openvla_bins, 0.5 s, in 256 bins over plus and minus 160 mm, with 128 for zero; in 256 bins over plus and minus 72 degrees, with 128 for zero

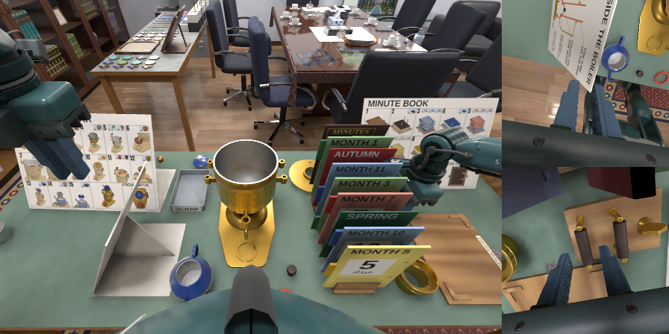R 394 103 611, 0 71 70, 0 -70 71, 33. L -257 4 325, 0 71 71, 100 0 0, 16. Base. Head 0 45. Camera 612, 0 -71 -70

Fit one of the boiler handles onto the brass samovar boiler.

128 143 144 128 128 128 76 128 128 128 128 128 128 37 128 128 128 128 128
